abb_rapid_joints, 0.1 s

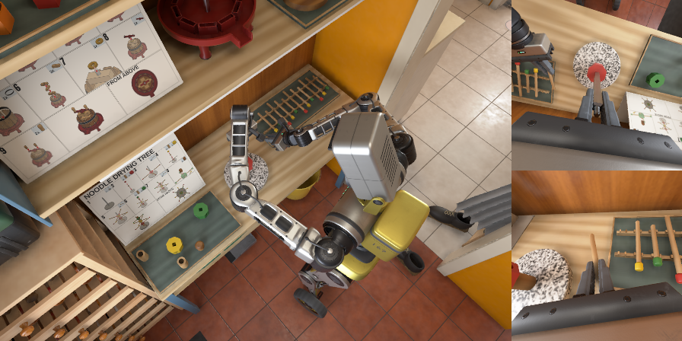R joints 58 44 -89 102 11 -53 -102, 547 -155 76, 76 11 -64, 14 -99 0, 9. L joints 94 6 -85 58 -89 97 -137, 537 20 260, 0 0 -100, 16 99 0, 14. Torso joints 481. Base. Camera 41 527 1471, 29 -33 -90, -78 -62 -2
T_ROB_R: MoveAbsJ [58.5,43.6,-89.4,102.3,11.4,-52.9,-101.7], vmax, fine, tool0;
T_ROB_R: g_MoveTo 8.6;
T_ROB_L: MoveAbsJ [93.8,6.1,-85.1,58.3,-89.5,96.6,-136.9], vmax, fine, tool0;
T_ROB_L: g_MoveTo 14.0;
Set_torso [480.6];
Set_base [0.0,0.0,0.0];

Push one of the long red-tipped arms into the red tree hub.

T_ROB_R: MoveAbsJ [58.1,47.1,-91.9,112.6,9.7,-50.9,-105.5], vmax, fine, tool0;
T_ROB_R: g_MoveTo 0.5;
T_ROB_L: MoveAbsJ [93.9,6.1,-85.2,58.3,-89.5,96.7,-136.5], vmax, fine, tool0;
T_ROB_L: g_MoveTo 0.0;
